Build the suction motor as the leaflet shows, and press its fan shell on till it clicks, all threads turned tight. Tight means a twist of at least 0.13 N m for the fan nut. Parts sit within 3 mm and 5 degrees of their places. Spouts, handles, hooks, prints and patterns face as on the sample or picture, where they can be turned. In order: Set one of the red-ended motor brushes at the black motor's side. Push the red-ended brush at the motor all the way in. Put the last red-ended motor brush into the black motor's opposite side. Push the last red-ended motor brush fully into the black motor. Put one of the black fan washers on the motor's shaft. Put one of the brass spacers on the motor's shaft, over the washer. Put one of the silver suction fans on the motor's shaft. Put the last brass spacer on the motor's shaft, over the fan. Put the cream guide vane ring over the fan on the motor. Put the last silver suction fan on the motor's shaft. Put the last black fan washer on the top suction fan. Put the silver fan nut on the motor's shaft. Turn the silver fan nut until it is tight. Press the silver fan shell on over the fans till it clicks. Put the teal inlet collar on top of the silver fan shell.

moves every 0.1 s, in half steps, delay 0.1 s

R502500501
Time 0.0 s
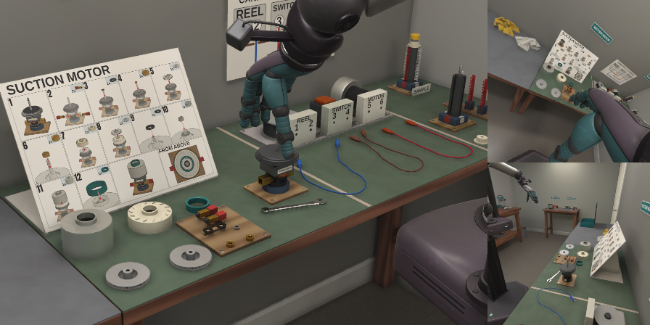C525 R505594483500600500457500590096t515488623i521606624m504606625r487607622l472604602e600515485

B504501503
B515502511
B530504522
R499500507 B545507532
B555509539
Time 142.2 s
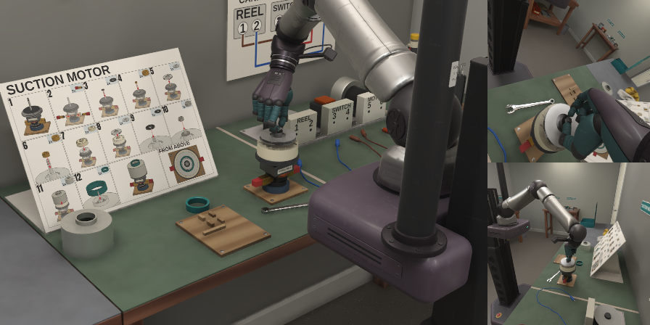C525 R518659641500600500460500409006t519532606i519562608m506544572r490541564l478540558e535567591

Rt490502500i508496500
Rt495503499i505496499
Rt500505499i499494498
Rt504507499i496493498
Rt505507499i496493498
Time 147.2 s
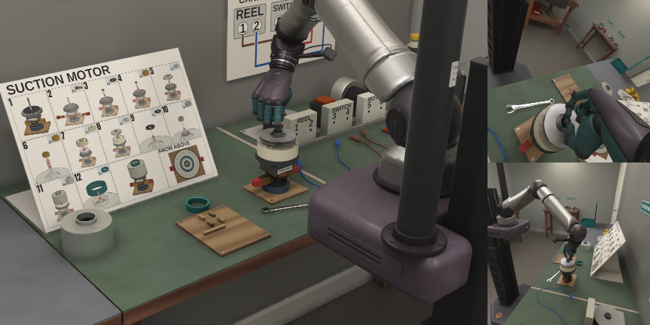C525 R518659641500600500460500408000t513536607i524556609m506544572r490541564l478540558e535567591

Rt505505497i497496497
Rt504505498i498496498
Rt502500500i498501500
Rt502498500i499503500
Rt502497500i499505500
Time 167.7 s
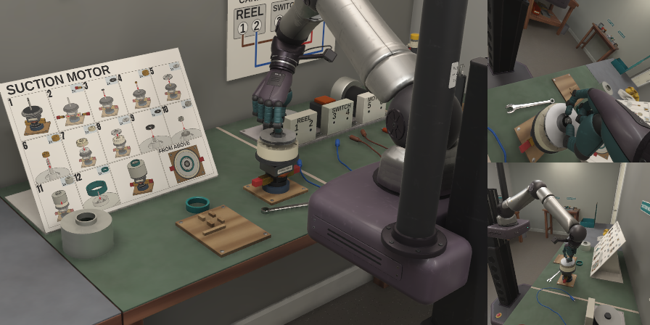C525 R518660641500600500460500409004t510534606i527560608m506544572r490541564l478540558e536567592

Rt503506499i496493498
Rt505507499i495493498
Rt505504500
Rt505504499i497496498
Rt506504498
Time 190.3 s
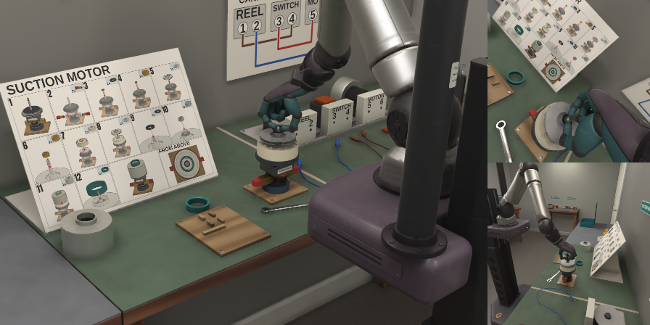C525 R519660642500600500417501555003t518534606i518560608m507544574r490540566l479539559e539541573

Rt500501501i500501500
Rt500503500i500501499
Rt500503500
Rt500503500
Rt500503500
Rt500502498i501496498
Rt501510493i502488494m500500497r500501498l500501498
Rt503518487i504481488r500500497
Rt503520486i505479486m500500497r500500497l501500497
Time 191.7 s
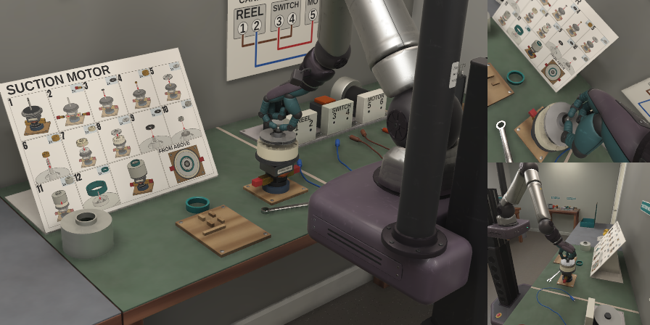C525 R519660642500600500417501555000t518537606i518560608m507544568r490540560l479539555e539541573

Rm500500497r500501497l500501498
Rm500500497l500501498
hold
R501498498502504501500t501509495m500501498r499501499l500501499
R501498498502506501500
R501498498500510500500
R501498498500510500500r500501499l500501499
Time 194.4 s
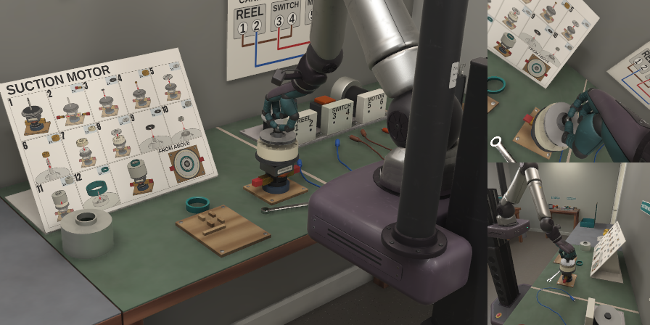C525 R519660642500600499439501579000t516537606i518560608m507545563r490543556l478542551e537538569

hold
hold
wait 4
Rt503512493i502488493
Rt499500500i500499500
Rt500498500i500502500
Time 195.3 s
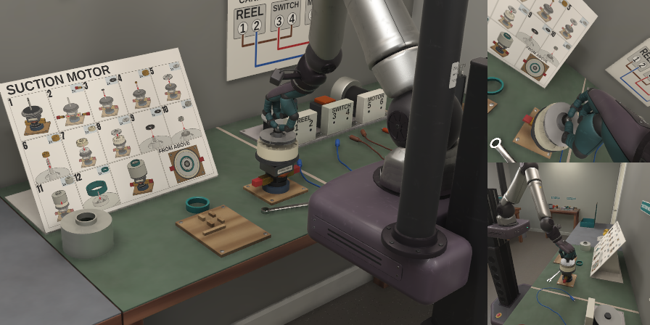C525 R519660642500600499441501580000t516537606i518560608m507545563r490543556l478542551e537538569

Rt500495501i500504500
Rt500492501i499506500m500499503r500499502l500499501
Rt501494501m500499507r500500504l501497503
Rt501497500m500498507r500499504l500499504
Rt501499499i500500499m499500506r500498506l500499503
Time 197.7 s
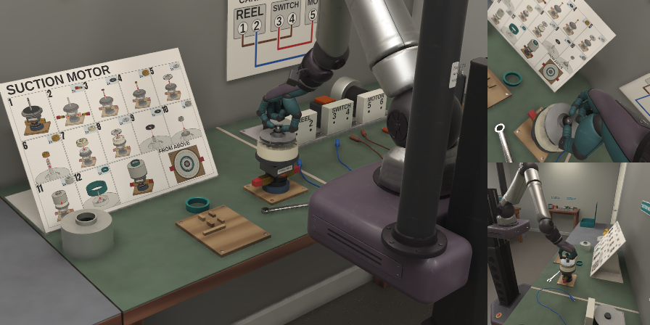C525 R519660642500600500419500559010t517529606i517565608m506543573r490540566l478539559e539540572

hold
Rt500504500i500494500
Ri501494500
Rt500501500i501494500
Rt500501500i500499499
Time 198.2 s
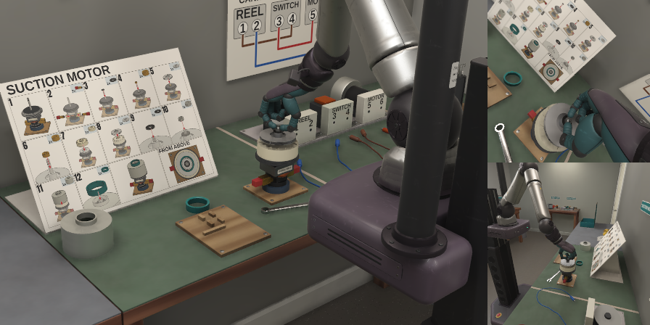C525 R519660642500600500419500559002t517534606i518559609m506543574r490540566l478539559e539540573

Rt500503500
Rt500502498i500494497l501500500
Ri501493498m500500499r500500499l501500499
Rm500500498r500500498
Rt500503498i501494497r500500497l500501498
Ri501494497m500500498
Rt501505497i502493496l500501498
Rm500500498r500500499
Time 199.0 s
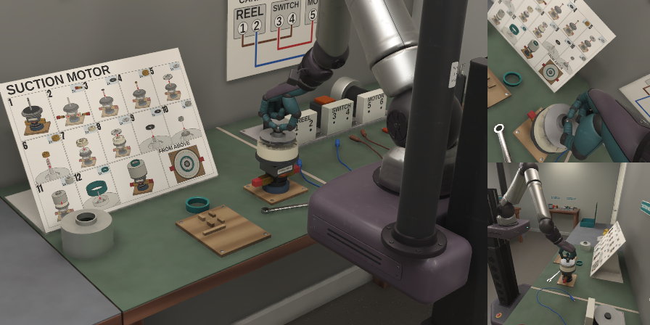C525 R519660642500600500419500559001t517534606i518557609m506543571r490540563l479540557e539540572

Rt501506497i502492495r500501499
Ri501491495r500501499
Rt500507497m500500499r500500499l500500499
Rt500508496i501490494
Rr500500499
Rt501509495i502489493m500501499
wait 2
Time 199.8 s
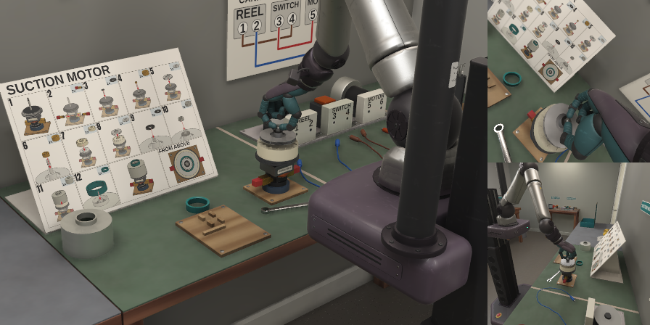C525 R519660642500600500419500559001t518535606i521557608m506544568r490541561l478540555e539540572

Rt501511494i499488492m500500499r499501499l500500499
hold
Rt501512494i499486492r500500498
hold
Rt503513493i501485491m500500499r500500499l501500499
Rt504514492i502485490
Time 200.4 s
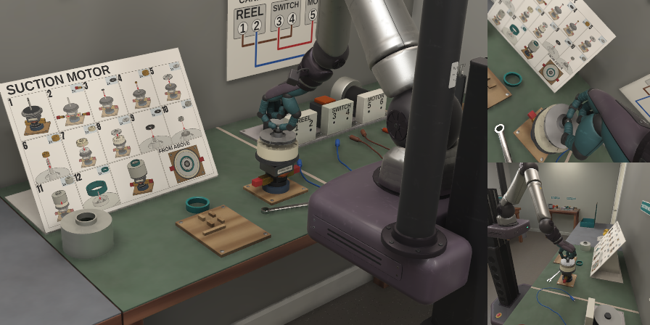C525 R519660642500600500419500559001t516535606i520557609m506544567r490541559l478540554e539540572

hold
R504500498500502500500t503515491i502484489m500500499r500501499l500501499
R504500498500508500500
R504500498500516500500t504517490i504483489
R506500499500522500500
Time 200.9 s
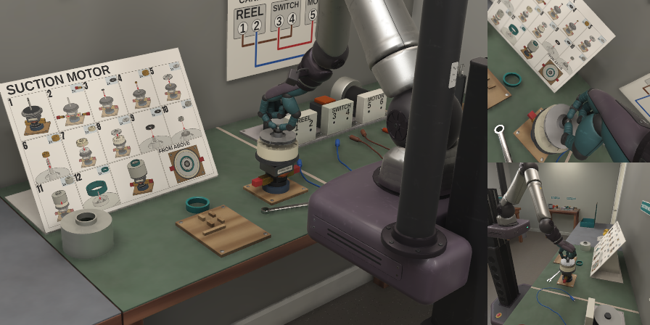C525 R518660642500600500419500559001t516535606i519557609m506544566r490542558l478541553e539540572

R506500499500526500500t504518489i504482488m500500499r500500499
R506500499500526500500
R506500499500526500500t505519488i504481487l500500499
R506500499500526500500
R506500499500528500500t505520487i504480485m500501499
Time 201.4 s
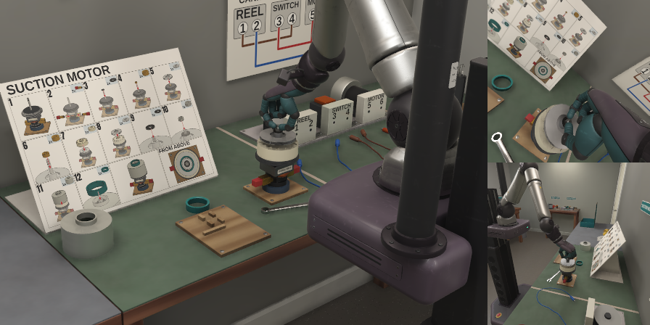C525 R518660642500600500431500572001t516535606i519557609m506544565r490542558l478541552e538539570

R506500499500528500500
R507500498500528500500t506521486i504479484r500501499
R507500498500528500500
R507502498500526500500t507522485i504478483m500500499l500501499
R507502498498520499500
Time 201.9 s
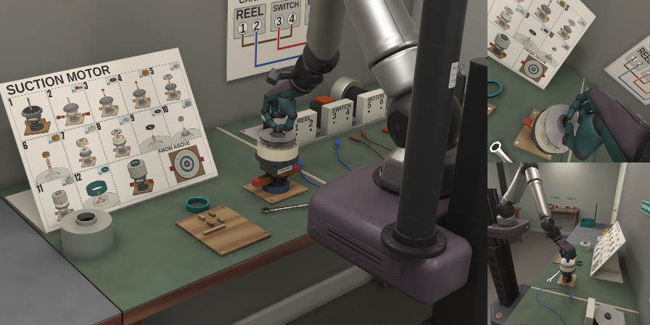C525 R518660642500600500444500583001t514535606i519557609m506545564r490543557l478541552e537538568

hold
hold
hold
hold
R503498500500500500500
hold
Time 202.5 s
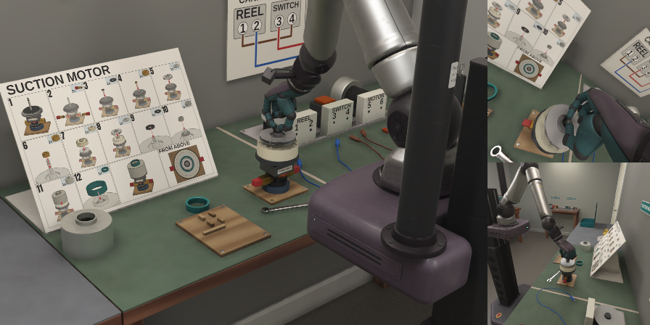C525 R518659641500600499449500586001t514535606i519557609m506545563r490543556l478542551e536537567

Rt509522484r499500499
hold
R501498498500500500500
hold
hold
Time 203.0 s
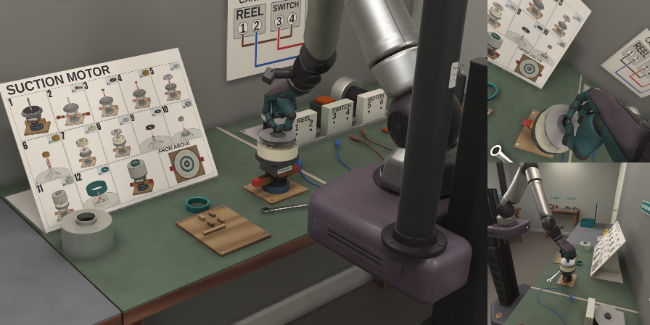C525 R518659642500600499449501586001t514535607i519557609m506545563r489543556l478542551e536537567

hold
Rt509522485i504479484
Rt505511494i501489494
Rt500499500i501500500
Rt500497500i501502500
R503500500t500495500i501505499
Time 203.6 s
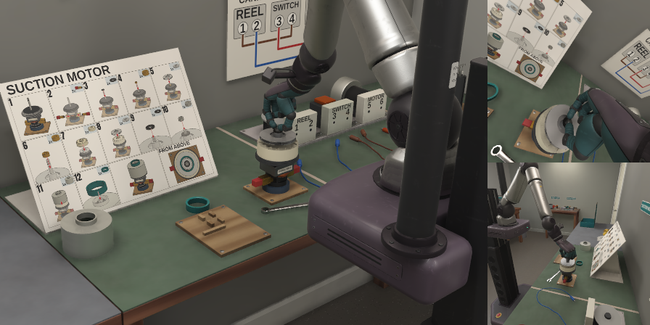C525 R518659641500600499448501586002t514535607i518557609m506545563r489543556l478542551e536537567

Rt501493501i499509499m500499503r500499502l501499502
Rt502496500i498507499m500499507r500499504l500499503
Ri498503500m500498507r501497505l501498505
Rt502500499m500500506r500499506l500499503
Rm500500504r500500504l501498504
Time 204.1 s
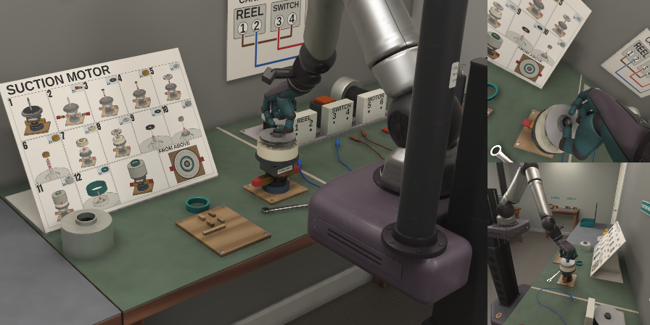C525 R518659642500600499449501586011t516528607i518565608m506543570r490541560l478540555e536537567

Rt501501500m500500503r500501503
Rm500500502r500500502l501499503
Ri500500499r500500502
hold
Rr500499501
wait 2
R499484494
R490472487t499493500i499506500
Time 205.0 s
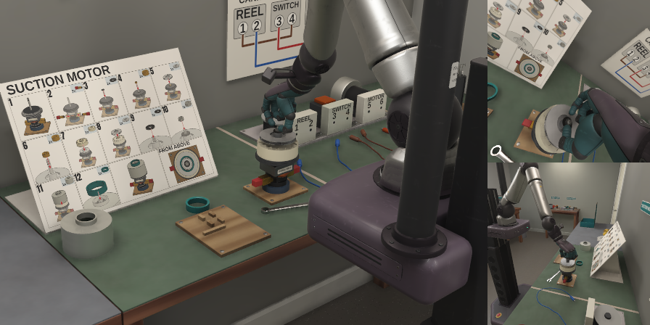C525 R518659642500600499449501586010t517529607i517565608m506543574r490540566l479539559e536537567

R462474468503492500500t498487502i498514501
R429488447502482501500
R403502432500476500500t499491501
R388508425500472500500t500496500
R385512423500470500500
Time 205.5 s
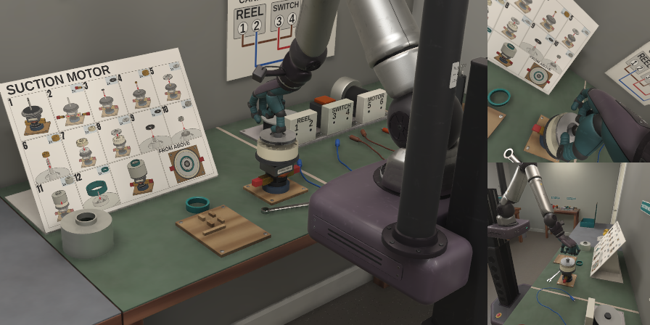C525 R510656635500600500443500582030t515516608i516579608m506543574r490540566l479539559e535534562

R383512419500470500500
R385514420500470500500
R383512419500470500500e455510473
R384512422500470500500
R384512422500470500500
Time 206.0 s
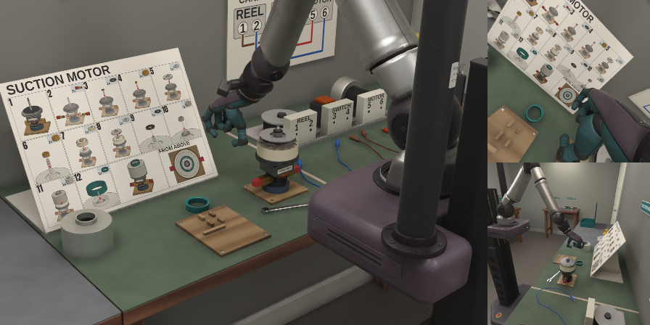C525 R486659620501600500428500569032t516515608i516579608m506543574r490540566l479539559e528535557

R384512422500470500500
R385512423500472500500
R384512422499472502500e463522489
R384512422499470502500e463524492
R385512420499470502500e457528490
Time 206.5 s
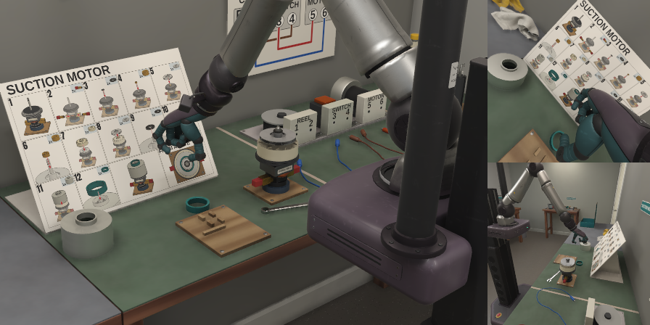C525 R463662605501600500415501553032t516515608i516579608m506543574r490540566l479539559e521538554

R384510422502470501500
R385510423502470501500
R384510422502470501500
R385512423500470500500
R390516424500470500500
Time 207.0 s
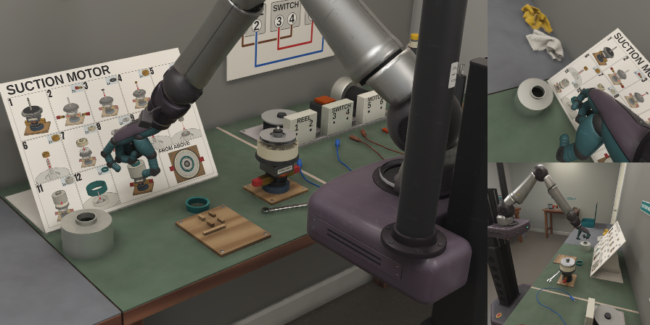C525 R442664591501600500407500537032t516515608i516579608m506543574r490540566l479539559e510544549

R407536434500470500500
R428556449499468502500
R459566471499472502500e472560539
R480560487500478503500
R494540495
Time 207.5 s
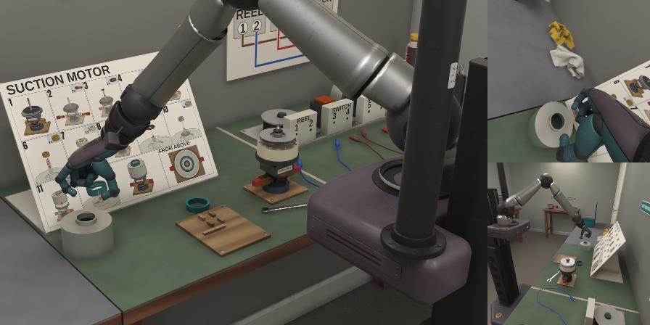C525 R422672577501600500401501514032t516515608i516579608m506543574r490540566l479539559e499555544

hold
hold
hold
hold
hold
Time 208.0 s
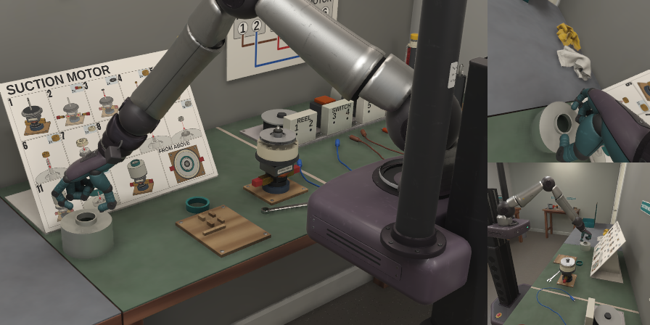C525 R420678577500600501400500509032t516515608i516579608m506543574r490540566l479539559e498559548

hold
R504498501
R506498502
hold
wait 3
R500510500498498499500
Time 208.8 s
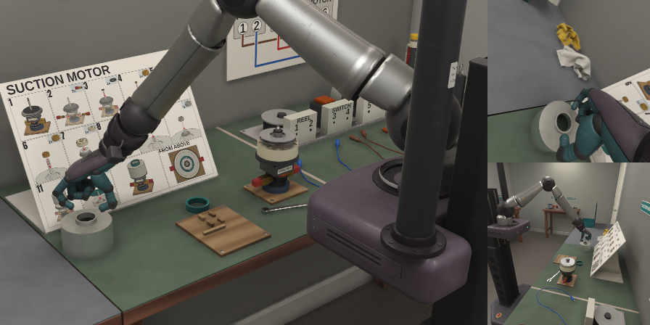C525 R421678577500600501400500509032t516515608i516579608m506543574r490540566l479539559e499559549

R500520500498496499500
R500526500
R500526500
R500522500499498502500
R503520500
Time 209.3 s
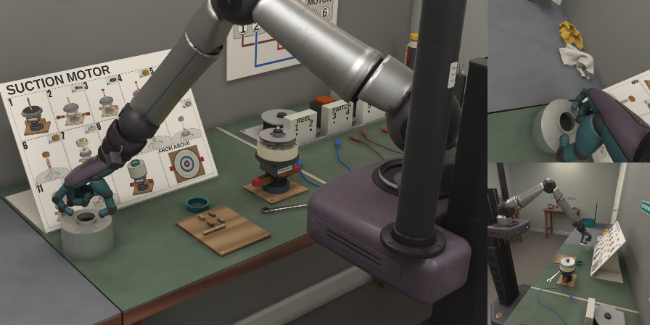C525 R420682577501600500400501507032t516515608i516579608m506543574r490540566l479539559e497562550

R503512500
R503506500
hold
Rt501504498i501495499
Rt501505498
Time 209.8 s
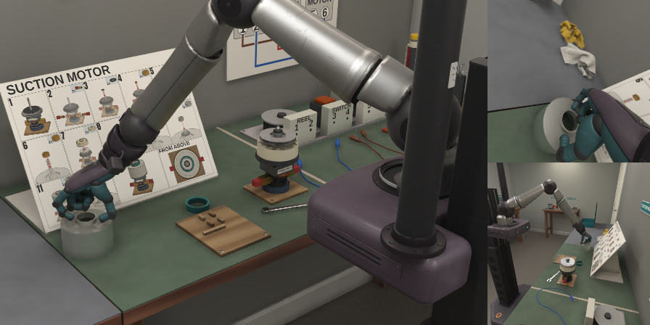C525 R420684577500600499400500507032t516515608i516579608m506543574r490540566l479539559e497564552

hold
Rt500505500i500495500
Ri500495500
Rt500501500i500498500
Rt500505499i501494498m500500498r500501498l500501499
Rt501510497i502490496m500500497r500500497l501500497
Rt501512496i502489495m500500497r500500497l501500497
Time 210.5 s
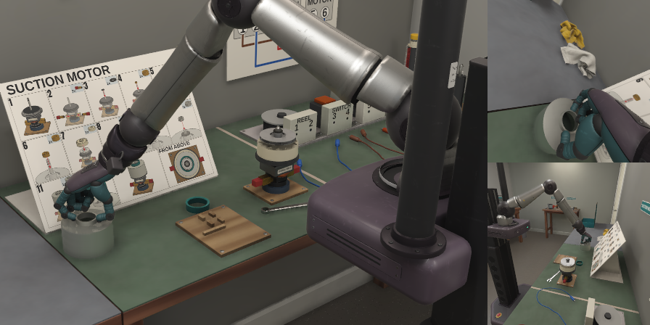C525 R420684577500600499400500507024t516520607i516573608m506543573r490540565l479539559e497564552

Ri502488495m500500497r500500497l501501497
Rt501514496i502487495m500500497r500500497l501501498
Ri502487496m500500497r500500497l500500498
Rm500500497r500500497l500500498
hold
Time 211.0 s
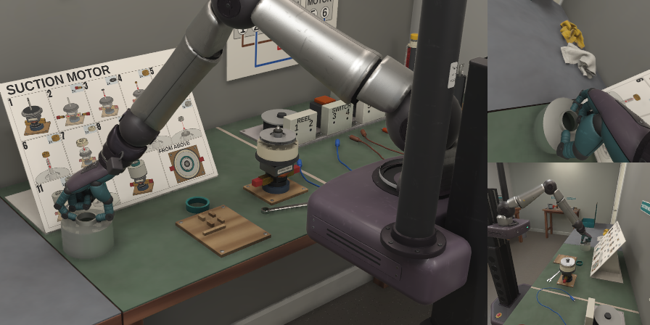C525 R420684577500600499400500507023t516520606i517572607m506544568r490540561l479540555e497564552

Rm500500497r500501497l500501498
R503494500
R503476500500506500500
R508452503500512500500m500501498r500501499l500501499
R523424513500518500500
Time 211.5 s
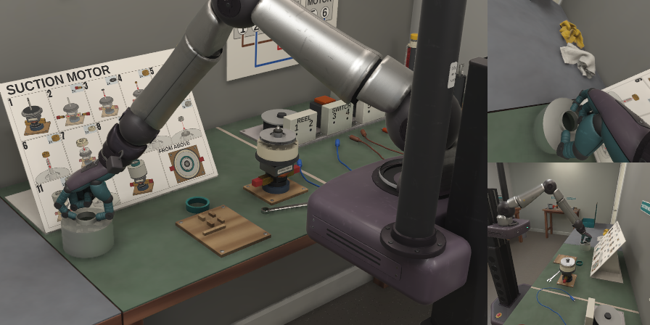C525 R420684577500600499400500507023t516520607i517572608m506544565r490541557l479540552e497563551

R545408527502522501500
R575414546500520500500r499501499e555422495
R597428561500518500500
R614444572500516500500
R617450574500514500500
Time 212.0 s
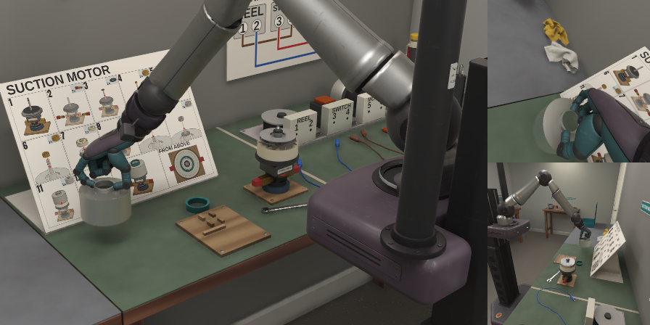C525 R431668585500600500402500521023t516520607i517572608m506545563r490542556l478541551e505550548

R620454574500512500500
R620456574500512500500
R622456575500512500500
R622456575500512500500e563460516
R620454576500512500500e560464514
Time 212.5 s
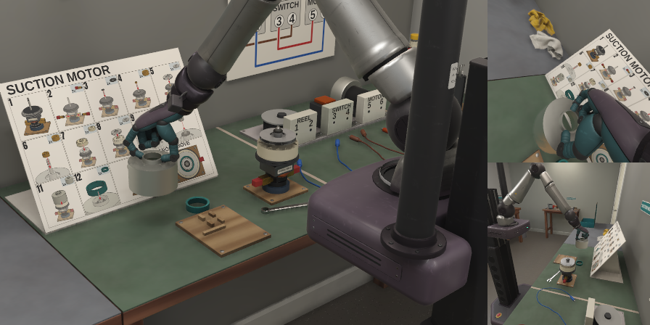C525 R454659600500600500404500530023t516520607i517572608m506545563r490542556l478541551e519539554

R620454576500512500500e557468512
R620456576500512500500e552472508
R622456575498512499500e549476505
R620456576498512499500
R620454576501512498500
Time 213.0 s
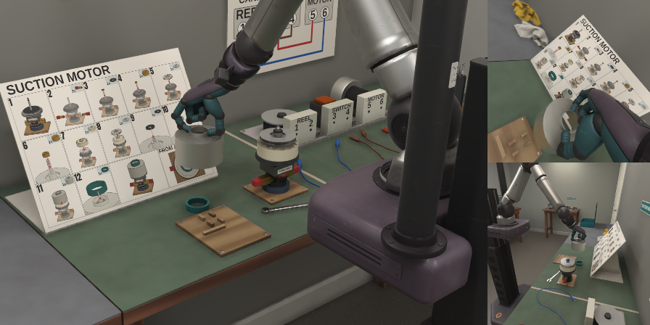C525 R477650615500600500407500537023t516520607i517572608m506545563r490542556l478541551e530533556

R620456574501512498500
R620454574500514500500
R620456574500514500500
R619454575500514500500
R617456574500512500500
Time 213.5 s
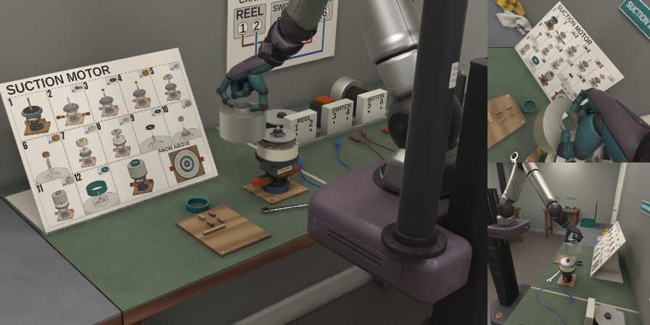C525 R498643628500600500411500545023t516520607i517572608m506545563r490542556l478541551e538530557

R610462571500512500500
R586494552500514500500
R557526534500516500500e513514533
R530552516e506520535
R512564507501508498500e503524538
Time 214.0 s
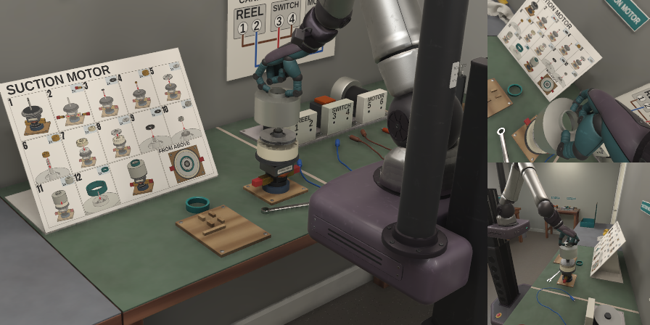C525 R518639641500600500416500554023t516520607i517572608m506545563r490542556l478541551e543531562

R504564501
R503558500t503514496r500501500
R500538497
R502520497
hold
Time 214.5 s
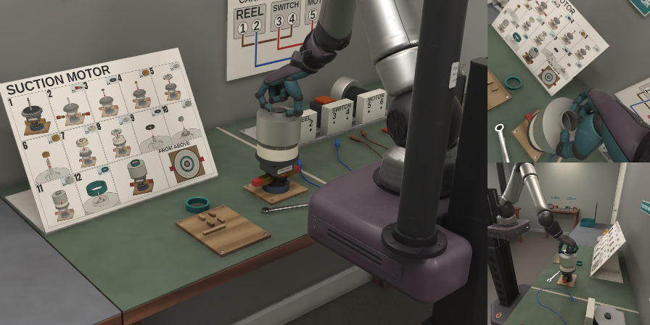C525 R519651642501600500417500556023t518520607i517572608m506545563r490543556l478541551e543535568

hold
R501500498
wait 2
R498502499498500499500
R498508499t500514495
R498512499
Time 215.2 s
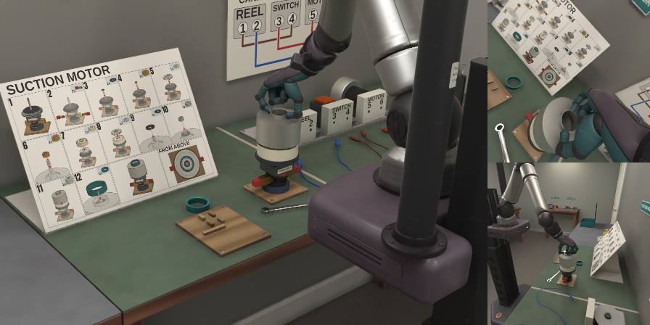C525 R519651642501600500417500556023t518520607i517572608m506545563r490543556l478541551e543536569

R500516497498500499500
R501518498
R501522498
R501526498
R501528498
